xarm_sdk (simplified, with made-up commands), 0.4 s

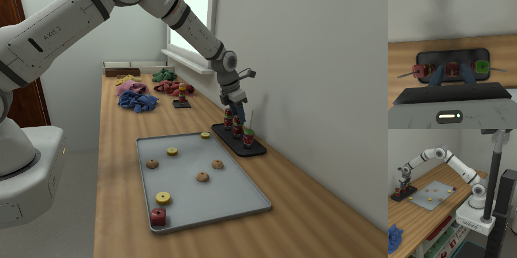R 773 128 96, 38 0 -93, 2 -100 1, 43. Base. Camera 334 -575 412, 31 85 -42, 94 -33 4
arm.set_servo_cartesian([772.9, 128.1, 95.9, 179.1, -22.3, 1.7])
arm.set_gripper_position(335)
base.move(0.0, 0.0, 0.0)

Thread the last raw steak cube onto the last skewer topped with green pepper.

arm.set_servo_cartesian([762.8, 128.2, 99.0, 179.2, -22.3, 1.7])
arm.set_gripper_position(356)
